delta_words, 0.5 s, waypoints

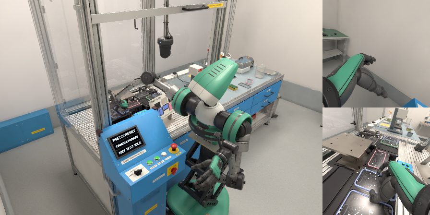R -334 1000 1672, -30 89 34, 75 -1 66, 38, tips 15 11 115, 15 84 116, 7 45 62, -10 42 56, -22 42 51. L 160 776 723, -86 50 -8, 0 16 99, 96, tips 15 12 123, 21 -106 124, 4 -106 125, -13 -107 122, -28 -104 102. Base. Camera 1093, 1 51 86, 100 -1 0

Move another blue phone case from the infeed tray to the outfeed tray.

R right 1 down 17 away 3 tipaway 0 close 16t502515497i501483497m500500500r501499501l501499500 L right 0 tipaway 0 B500500501
